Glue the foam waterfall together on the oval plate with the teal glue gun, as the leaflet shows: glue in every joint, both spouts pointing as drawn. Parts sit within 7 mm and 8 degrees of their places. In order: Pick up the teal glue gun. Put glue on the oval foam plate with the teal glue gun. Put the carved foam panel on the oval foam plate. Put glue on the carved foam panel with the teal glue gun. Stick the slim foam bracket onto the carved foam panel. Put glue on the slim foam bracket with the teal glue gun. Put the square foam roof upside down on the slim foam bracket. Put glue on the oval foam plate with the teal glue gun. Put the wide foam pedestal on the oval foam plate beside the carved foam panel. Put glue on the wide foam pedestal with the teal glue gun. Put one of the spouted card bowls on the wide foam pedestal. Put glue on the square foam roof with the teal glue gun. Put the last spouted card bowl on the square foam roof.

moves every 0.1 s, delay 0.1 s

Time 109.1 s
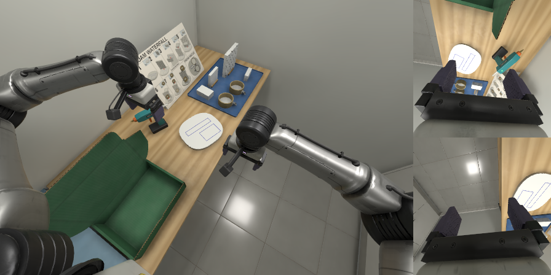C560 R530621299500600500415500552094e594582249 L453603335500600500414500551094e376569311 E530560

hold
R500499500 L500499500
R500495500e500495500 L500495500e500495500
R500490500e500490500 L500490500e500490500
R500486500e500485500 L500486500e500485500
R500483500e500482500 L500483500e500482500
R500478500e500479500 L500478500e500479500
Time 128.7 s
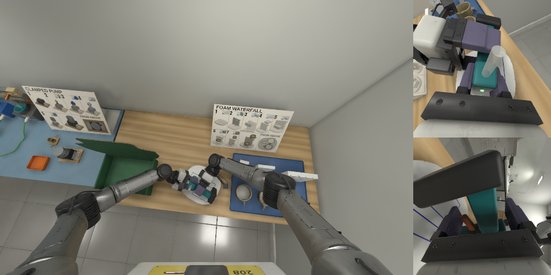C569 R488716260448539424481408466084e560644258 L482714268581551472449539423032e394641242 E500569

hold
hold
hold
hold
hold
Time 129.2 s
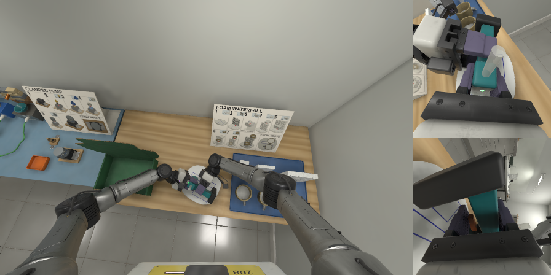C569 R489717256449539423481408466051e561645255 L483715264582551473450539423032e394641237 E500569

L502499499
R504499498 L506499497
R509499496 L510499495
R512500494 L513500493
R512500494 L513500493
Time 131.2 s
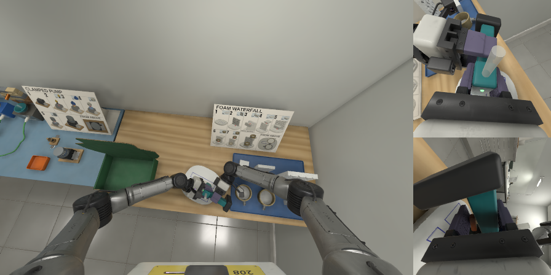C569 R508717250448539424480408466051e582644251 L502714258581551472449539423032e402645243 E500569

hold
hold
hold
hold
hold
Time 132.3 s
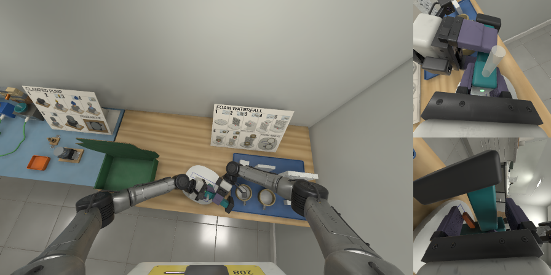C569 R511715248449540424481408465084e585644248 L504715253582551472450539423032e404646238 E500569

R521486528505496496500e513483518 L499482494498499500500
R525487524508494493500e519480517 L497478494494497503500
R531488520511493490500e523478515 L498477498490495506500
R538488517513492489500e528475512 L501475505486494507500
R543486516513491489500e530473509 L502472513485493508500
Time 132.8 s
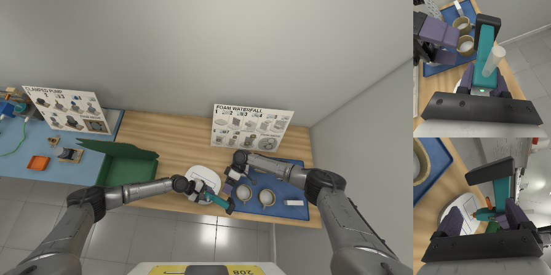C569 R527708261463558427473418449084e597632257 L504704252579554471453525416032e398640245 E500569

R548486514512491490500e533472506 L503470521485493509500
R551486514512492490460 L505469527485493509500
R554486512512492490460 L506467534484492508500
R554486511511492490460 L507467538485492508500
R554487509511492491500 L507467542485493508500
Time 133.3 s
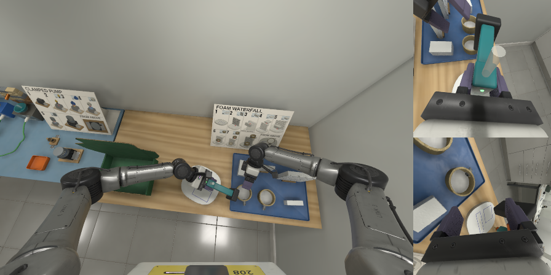C569 R550701271483576437469435430084e610620261 L505690268574558467461497408032e398632262 E500569

R553488509511493491460 L508468545486493508500
R554489509511493491500e527473490 L508469546487493508500
R555490508510493490500 L507469545487493508500
R555491508511492490500 L507469545488493507500
R555492507511492490500 L508470545488494507500
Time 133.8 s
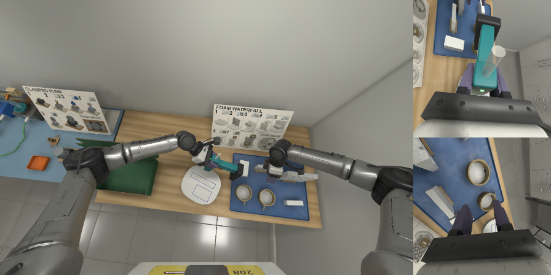C569 R581695272507589454471458414039e628605251 L509673290569562461478467408032e407620273 E500569

R555494506512492490500 L508470546488494507500e524478526
R554496507513492490500 L508470546488494507500
R550500506513491489500 L507470546488493507500
R544503504512491489500 L507470544487493507500
R536506504512492490500 L507471542488493507500
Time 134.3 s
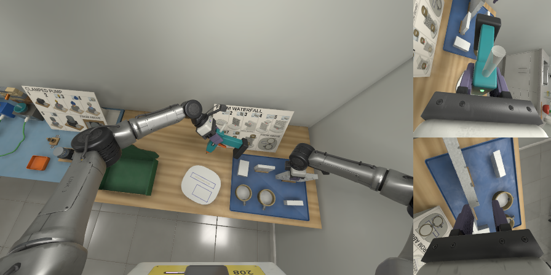C569 R605693278526593474477480405039e635597246 L513659315564562455491448415032e417611288 E500569

R528508503511493491500 L507472538489494507500
R520510502510494492500 L506476532490495507500
R513510502508495493500 L504480525491495505500
R506506501505497496500e499501501 L502488515494497503500
hold
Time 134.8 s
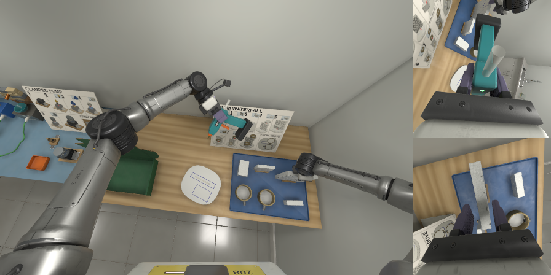C569 R617698279542591494487500401039e637597241 L516646332561561450507433426032e434600296 E500569

R500500500
hold
L500499500
hold
R503506500
R507516499
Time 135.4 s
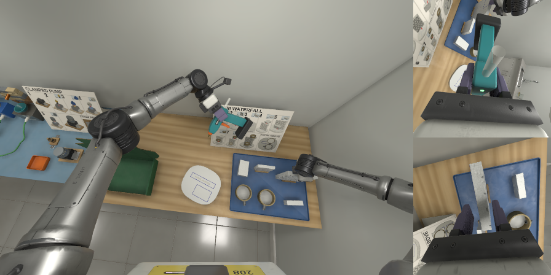C569 R618699276542591495488500401039e638597239 L516647328561561450508433427032e434601291 E500569

R510524499500499499500
R511526499
R510523499
R509518499
R506511499
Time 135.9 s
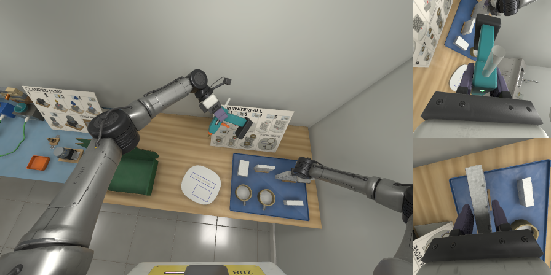C569 R623710276543590495489500401039e635603240 L516647328561561450508433426032e434601291 E500569

R502505500
hold
hold
R500500500500501500495
hold
hold
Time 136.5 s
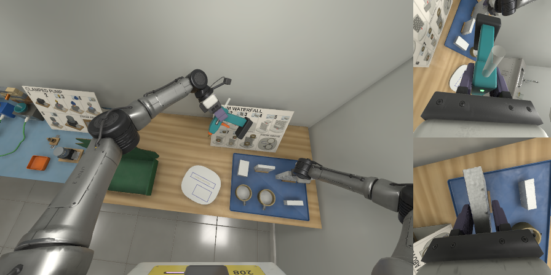C569 R624712276542590495488500401039e634604241 L516647328561561450508433426032e434601291 E500569

hold
R500499500500500500495
hold
R501500500500500500495
hold
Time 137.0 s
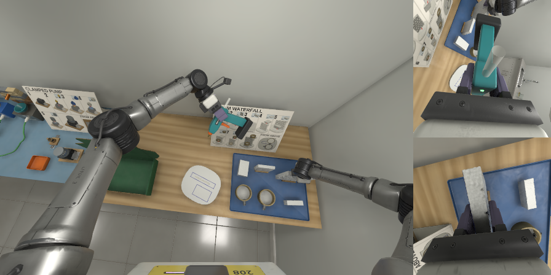C569 R623712276542590495488500401025e634604240 L516647328561561450508433426032e434601291 E500569

R500500500500500500495
hold
hold
hold
R500500501500500500495
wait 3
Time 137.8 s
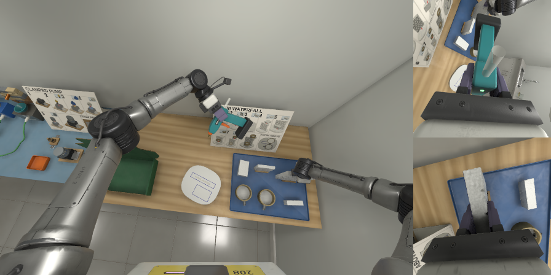C569 R624712276542590495488500401023e634604241 L516647328561561450508433426032e434601291 E500569

R500490500
R499479500
R491470500500502500500
R478469500500504500500
R463474499500505500500e500494507
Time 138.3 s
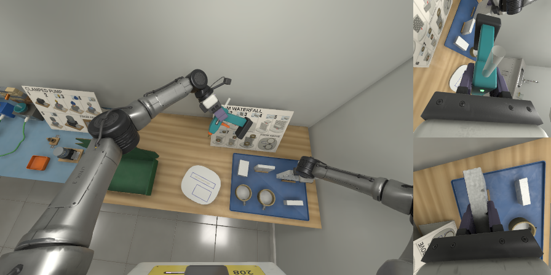C569 R619701278542590494485500401023e637599241 L516647332561561450507433426032e434600296 E500569

R453480499500506500500e494501513
R447486499500505500500e488509517
R445489499500504500500e484513519
R445492498499503500500e481516521
R445493498499503500500e479517522
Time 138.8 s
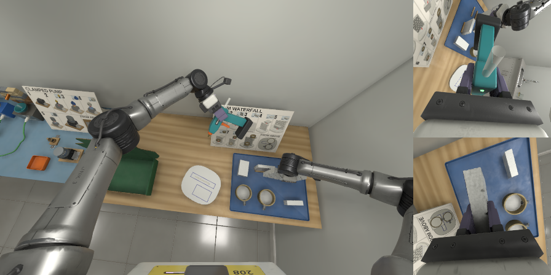C569 R596694275542590491478501402023e633601245 L516647328561561450508433426032e434601291 E500569

R445494499500504500500e475519523
R445495499500504500500
R445496499500503500500
R445498498500502501500
R445498499500503501500
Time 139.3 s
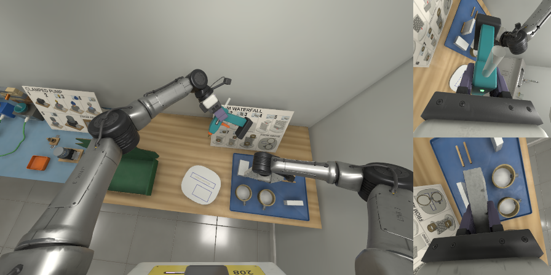C569 R565692274541591488472500404023e616614258 L516647328561561450508433426032e434601291 E500569

R445499499500503500500
R445500499500503500500e457519520
R445501499500503500500
R445502499500503500500
R445503498500503500500
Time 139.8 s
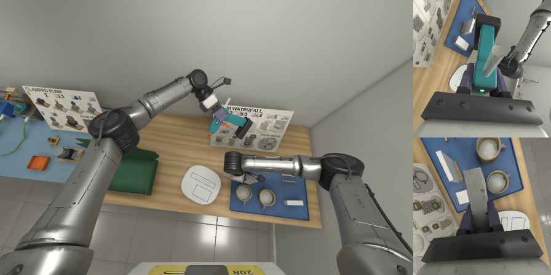C569 R537692273540590486467500406023e595624267 L516647328561561450508433426032e435601291 E500569

R445504498500503501500
R445505499500503501500
R447508499500504500500
R448510499500504500500
R453512499500504500500e453508500
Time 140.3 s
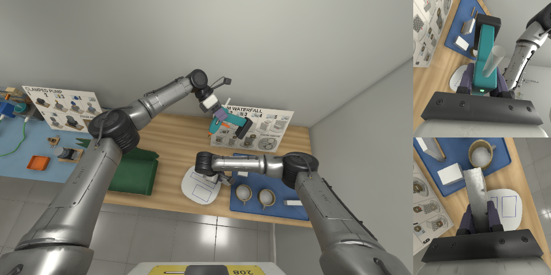C569 R511695272540590483461500408023e574631270 L516647328561561450508433427032e435601291 E500569

R459514499501504501500
R470517499501504501500
R480519499500504501500
R491513500500503500500
hold
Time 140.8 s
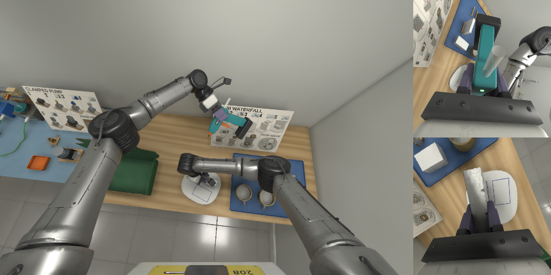C569 R495703272538590480455500411023e554635267 L516647328561561450508433427032e435601291 E500569

hold
hold
hold
R499505500
R499510500
R499512500
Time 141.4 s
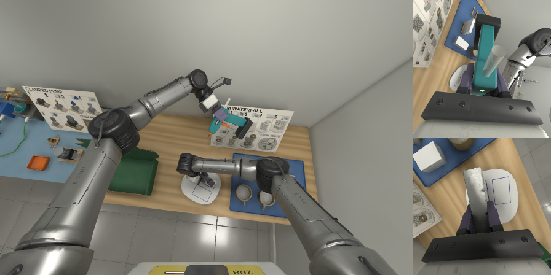C569 R495705272538591481454500411023e553636266 L516647328561561450508433426032e434601291 E500569

R500511500
R500509500
R500506500
R499503500
hold
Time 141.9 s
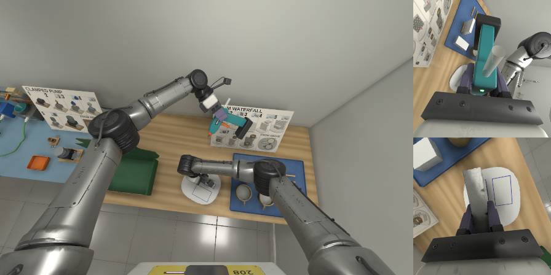C569 R494709272538590480454500411023e551637265 L516647328561561450508433426032e434601291 E500569

hold
hold
hold
R500502500500500500516
hold
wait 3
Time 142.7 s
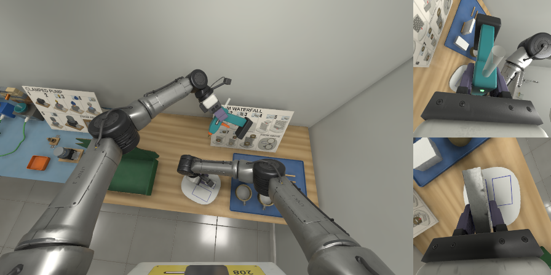C569 R494709272538590480454500411039e551637265 L516647328561561450508433427032e434601291 E500569

hold
hold
hold
R495487503
R490475506
R486465509502500501500
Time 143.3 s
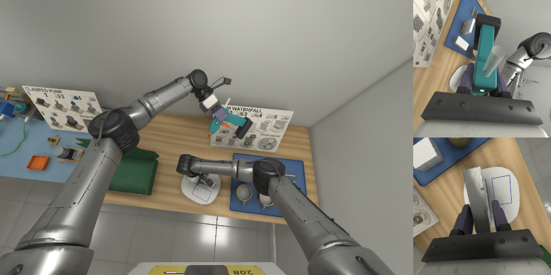C569 R492704277538591480454500411039e550635270 L516647332561561450507433426032e434600296 E500569

R486463509504499501500 L500501499
R494465508509497503500e507487515 L500508494
R503469508513496505500 L500516489498499500500
R516471507516496506500 L500525484497499501500
R523471507517495506540 L501529481497499501500e496514493
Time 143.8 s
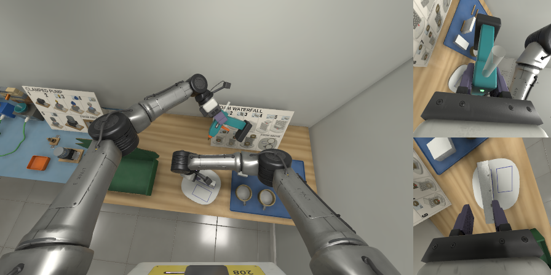C569 R491687277532595499458513410039e557629273 L516653324561561450509432428032e433604289 E500569

R530472508517495506540 L501533479497499501500
R534474509517495506540 L501534479497499501500
R537478511517496505540 L501536478497499501500
R538483512516496505533 L501535478497498501500
R536491515516495506500 L499533477497498501500
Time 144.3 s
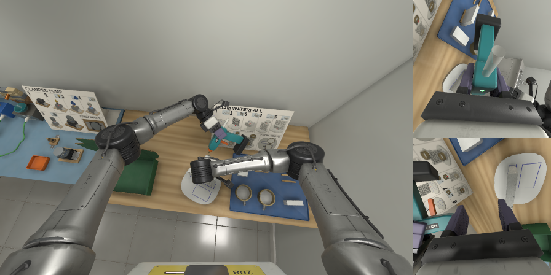C569 R506675285522594527462534414065e575623279 L516669318560561448512429431032e432611290 E500569

R533499516517495506500e540486494 L498530478497499501500
R525509518516496505500 L496526479497499501500
R518516519514496505500 L494521481498499501500
R510522518512496504500 L492516483498499501500
R506522515510497503500 L492513486e490505495
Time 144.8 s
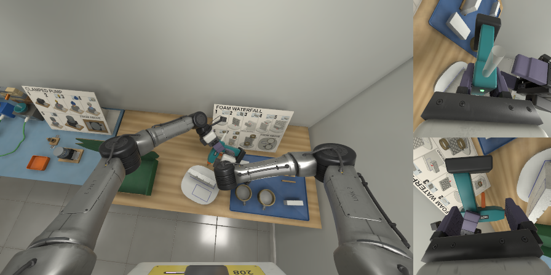C569 R520679295510583555465554424084e594618275 L514684306560561447516426434032e429621284 E500569

R502515510506498502500 L495507492
hold
hold
hold
R497509502 L497502497
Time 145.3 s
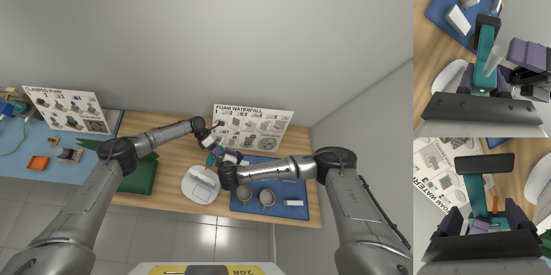C569 R521683293507580559466558426084e595620271 L513686300560560447517426435032e428622279 E500569

R496519504 L494505495499500498500
R495525504 L493507493499501498500
R496524505e490508499 L494506493
R497521505e490506500 L496505493
R497517504 L496504494
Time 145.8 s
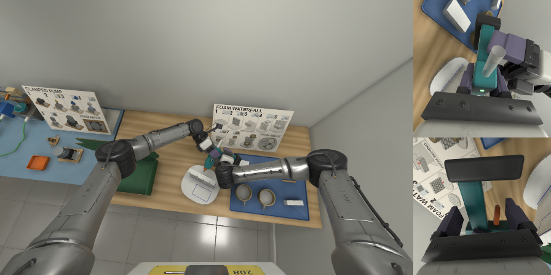C569 R519694296507580559466558426084e590624270 L510689297560559447516426435032e426624277 E500569

R498510501
R500504501 L499500499
R500500501
R500500500500501500465
hold
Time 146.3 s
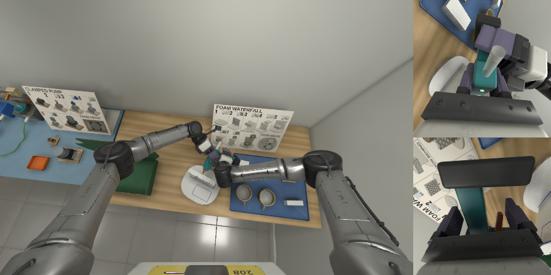C569 R518697296507580559466558426084e589625269 L509690296560559446516426435032e425624276 E500569

R500500500500500500500
hold
hold
hold
R500499501
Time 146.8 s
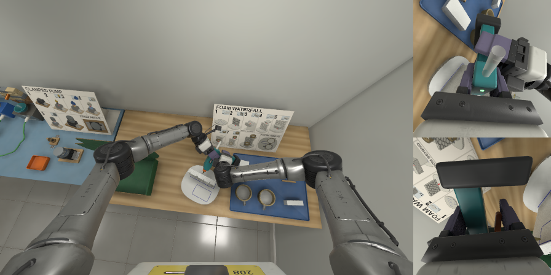C569 R518697296507580559466558426057e589625269 L509690296560559447516426435032e425624276 E500569

hold
R500500500 L501500501
R499505500 L501504500
R499509500500500501497 L501509500
R499512499 L501512499
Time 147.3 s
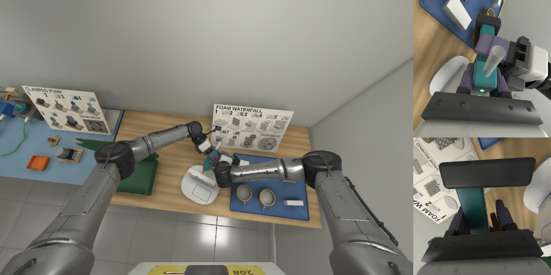C569 R518699296507580559466558426052e589626269 L509692296560560446516426435032e426625276 E500569

R500512499 L502511499
R503509498 L504508498
R506505497 L508504498
R509502496 L511501496
R510500495 L512500495
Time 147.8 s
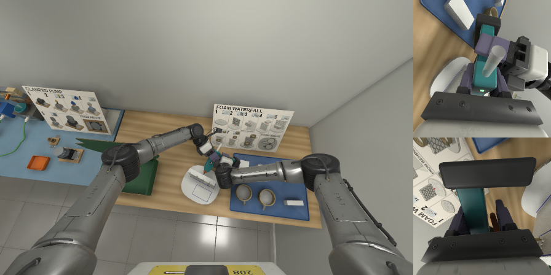C569 R521703295507580559466558426051e590627267 L511696295560560446516426435032e430627275 E500569

R510500494 L512499494
R511500494e509496498 L512499494
R511500494 L513499494
R511499494 L512499495
R511500494 L512499494
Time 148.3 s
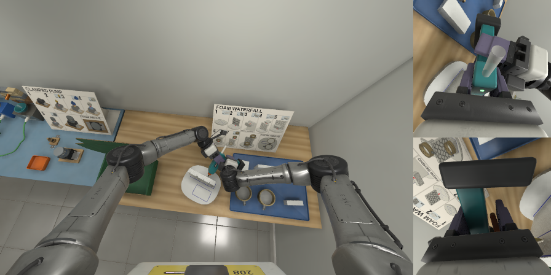C569 R526703293506580559466558426051e594626266 L516696292560560446516426435032e432628274 E500569

R510500494 L512499494
R510500494 L512499494
R511499495 L512499495
R510498495 L511498495
R508496496 L509496496
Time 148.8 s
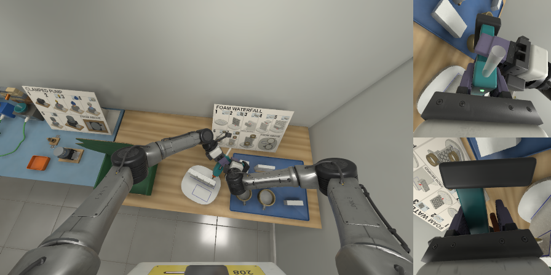C569 R532703290506580559466558426051e599625263 L522696289560560446516426435032e435628274 E500569

R504492498 L505492498
R501489499 L502488500
R499487500 L500486501e492493506
R499488500500500500533 L501487501
R500492500 L501491501
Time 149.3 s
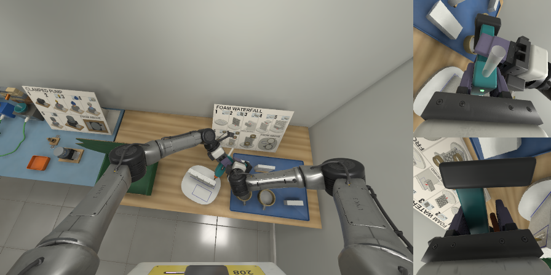C569 R533698289507580559466558426051e603623263 L524691288560560446516426435032e434626276 E500569

hold
hold
hold
hold
hold
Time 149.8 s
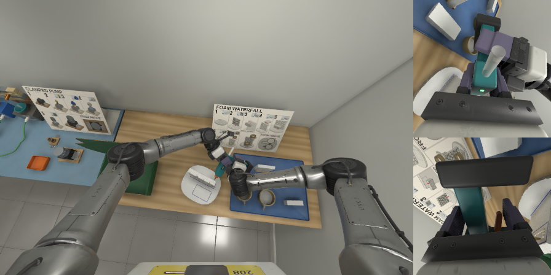C569 R533697289506580559466558426080e603623263 L524690289560559447516426435032e433626276 E500569

hold
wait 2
R499489492e502496503
R498478484500501500500 L501499501
R499472479498503500500 L504495506
R501474479495506501500 L507490511500500499500
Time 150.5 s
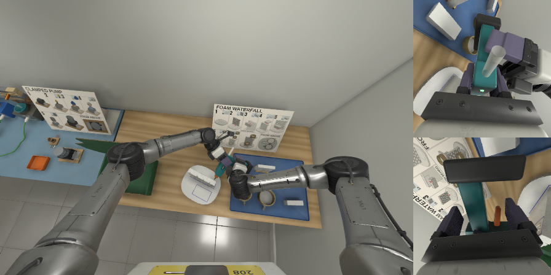C569 R532691285507580559465557426084e605621263 L524690289560559447516426435032e434625276 E500569

R508481481493510501500 L507488514503501496500
R514490484491514502500 L505488513507503493500
R523498485489516502500 L498487510509504490500
R530502486489516502500e522491487 L492485507510505489500
R537506486489515502500e527487484 L483484503510505488500
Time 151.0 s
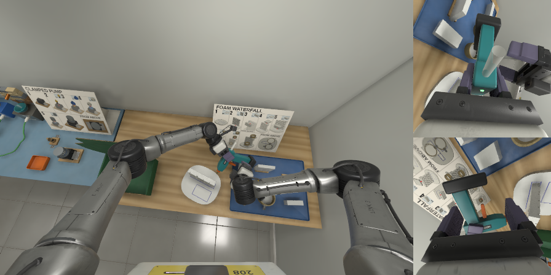C569 R540684276515589544447545428084e612619258 L525684295564559450506432427032e432624277 E500569

R541510486489515503500 L477483499510505488500
R546514487489515502500 L469483495511505488500
R548516487489515502510 L464483491511506488500
R549518488490515502500 L459484488510506489500e451496486
R550519487490515502500 L458484487509505489500e452494484
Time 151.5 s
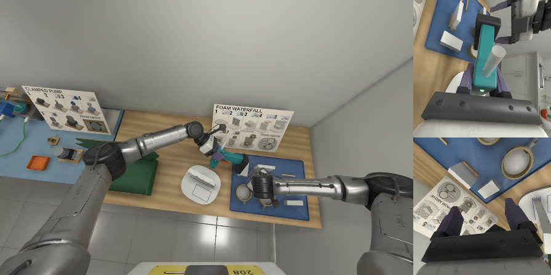C569 R562690272520596521427529438084e627611249 L511675297570555454485448416032e410622278 E500569

R550520489490514502500 L458485487509504490500
R549521489490513502500 L458486486508504490500
R549523489491513502500e515485484 L458486485508504490500
R548523489491513502500e511487488 L457486485508505491500
R547524490491514502500 L457486485508505491500
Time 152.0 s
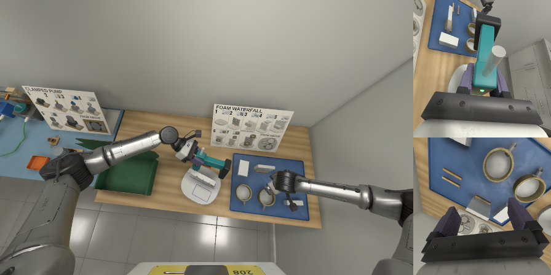C569 R585701263520598501414518452094e635605238 L491669286575550457473464411032e392620264 E500569

R545525489490514502500 L458486485507504491500
R544527488490515502500 L458487484507504491500
R542527488489515502500 L457486485508504491500
R537527489489515503500 L458486486508504490500
R531526489490515503500 L459486486508504491500
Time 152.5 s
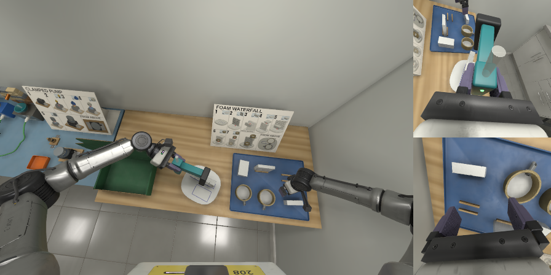C569 R608714257513597479404507473094e637603234 L469662278579544458462482409032e373615249 E500569

R524523489490515502500 L462487487508504491500
R516520490491513502500 L465487489507504492500
R508516492492511501500 L470488491506504492500
R504513494494509501500 L476490493506503493500
R501507497496505501500 L486494496
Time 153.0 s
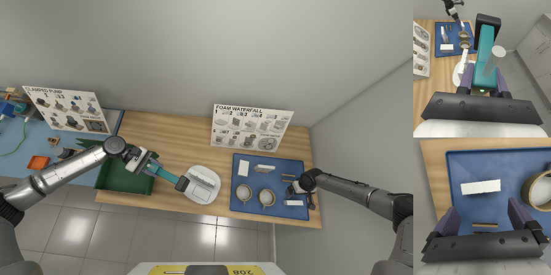C569 R620726251501592460400501499094e632612235 L449655271582538458453503412032e360606234 E500569

L495497499501500498500
R501500500
hold
R500502499
R499510495
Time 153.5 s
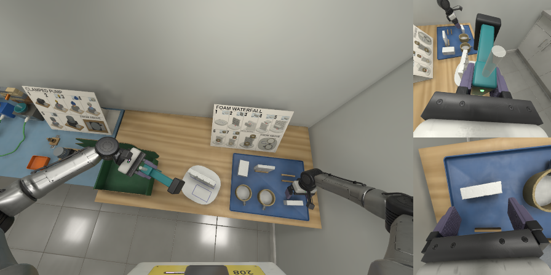C569 R619727254499591458400500502094e631613238 L447654275583537458452506412032e358604239 E500569

R499520490
R499526488e487518502
R500526488 Le500498503
R500521491
R500515493
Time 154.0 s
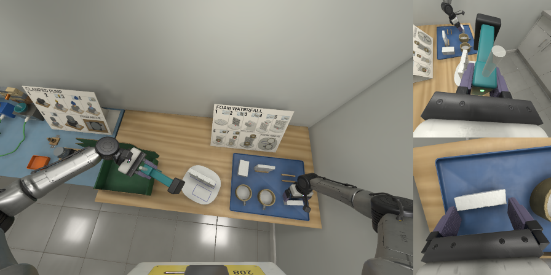C569 R620738246499590457400500501094e626621235 L447654271583537458453506412032e359604234 E500569

R500508496 L500500499
R500503499
hold
R500500500500500499496
hold
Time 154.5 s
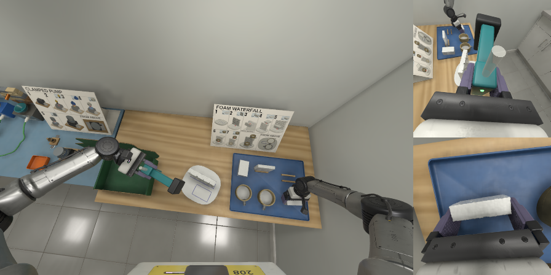C569 R619741247499591458400500502094e624623238 L447654275583537458452506412032e358604239 E500569

R500500500500500500500
R500500500500500500496
hold
R500500500500500500496
hold
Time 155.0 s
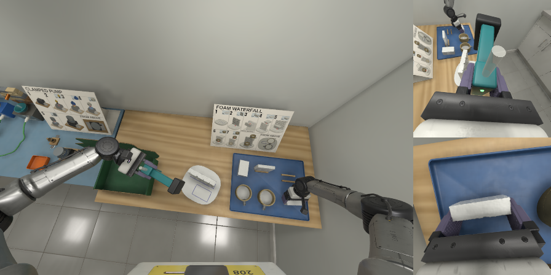C569 R619741247499591458400500502087e624623238 L447654275583537458452506412032e358604239 E500569

hold
hold
R500500500500500500496
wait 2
R500489500
R498477501500501500500
R491467505500503500500
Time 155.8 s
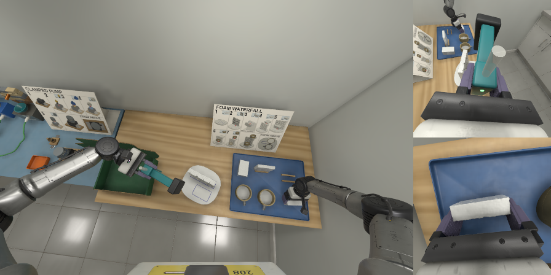C569 R619738244500591458400501501086e628619234 L447654271583537458453506412032e359604234 E500569

R479465509500506501500
R466466514500507501500
R457470517500507500500
R452474520499506500500e499492514
R449477520499506501500
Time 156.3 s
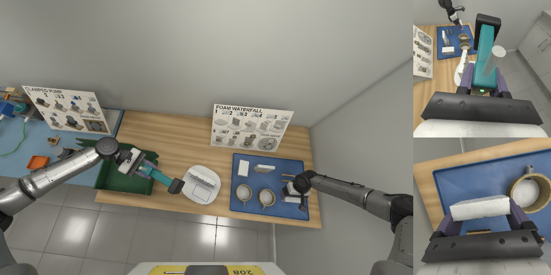C569 R605721253495591458401501512086e632609239 L447654275583537458452506412032e358604239 E500569

R449478520499505501500
R449480519500505500500
R448482520500504500500
R448483520500504500500
R448483520500504500500e481508523
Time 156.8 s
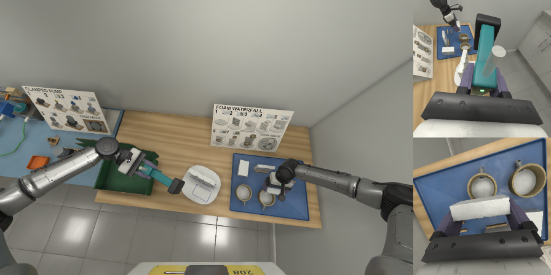C569 R578711264491591458402500521086e627612248 L447653275583537458452506412032e358604239 E500569

R448484519500504500500e479507525
R447486519500504501500
R447487519500504501500
R447487519500504500500
R446488519500504500500
